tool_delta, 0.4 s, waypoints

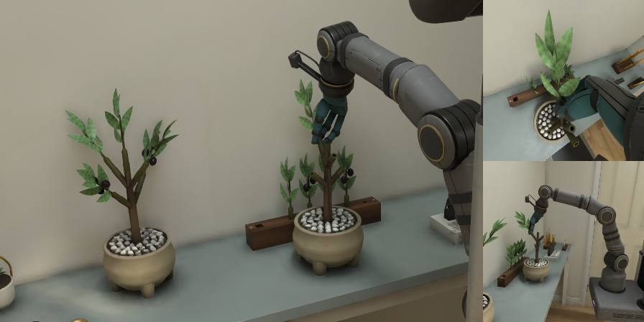R 117 473 1310, -47 87 -12, 57 40 72, 0, tips 15 33 104, 17 43 104, 4 48 103. Base. Camera 728, -3 36 93, 100 7 0

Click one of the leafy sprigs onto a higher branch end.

R496500505500499501500t501525487i499486493m500492497 B500500500
